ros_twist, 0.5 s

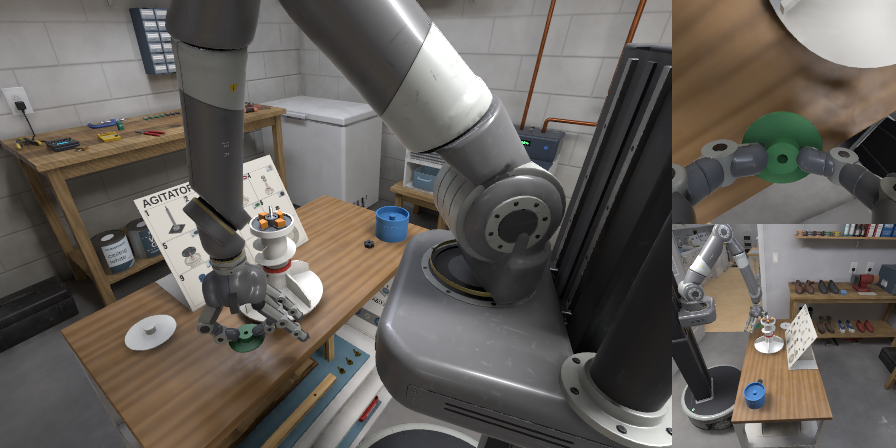R 450 27 73, -3 -2 -100, -83 -55 3, 22, tips 0 -25 157, 30 107 171, 0 20 160, -30 109 170. Base. Camera 104 422 605, 31 -81 -49, -94 -35 -1

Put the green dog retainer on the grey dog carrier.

twist: {linear: {x: 0.015, y: -0.085, z: 0.204}, angular: {x: 0.00, y: 0.00, z: 0.00}}
gripper: {position: 0.008}
thumb: {thumb_x: 0.000, thumb_y: 0.000, thumb_z: 0.000}
index: {index_x: 0.000, index_y: -0.014, index_z: 0.006}
middle: {middle_x: 0.000, middle_y: 0.000, middle_z: 0.000}
ring: {ring_x: 0.000, ring_y: -0.015, ring_z: 0.007}
cmd_vel: {linear: {x: 0.000, y: 0.000}, angular: {z: 0.000}}
